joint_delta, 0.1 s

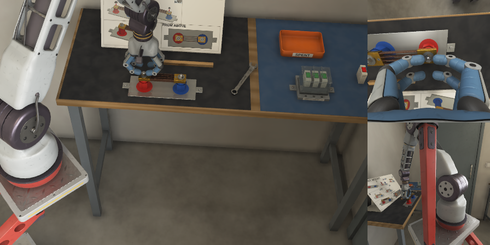R joints -13 31 119 0 29 -123, 722 107 912, 0 0 -100, -72 70 0, 14, tips 19 -14 130, 18 15 130, -18 15 130, -18 -15 130. Torso joints 452. Base. Camera 66 -836 2095, 41 46 -78, 77 -63 3

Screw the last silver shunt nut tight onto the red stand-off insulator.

R497498504499498389493t500503500i500495500m500496500r500505500 B500500500
